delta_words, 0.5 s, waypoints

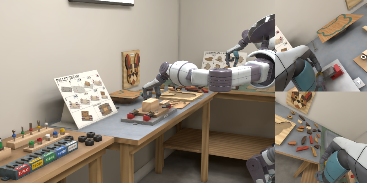R 739 331 2927, 0 100 0, -75 1 66, 14, tips 22 34 153, 23 82 155, 8 55 93. L 77 499 2303, -5 100 1, 90 5 -44, 5, tips 24 -40 133, 27 -75 136, 9 -55 79. Base. Camera 555, 0 18 98, 100 1 0

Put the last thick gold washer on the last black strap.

R right 0 open 1t499500500i500500500m500500499 L down 6 tipaway 0 close 3t501498499i501502499m500500500 B500500500
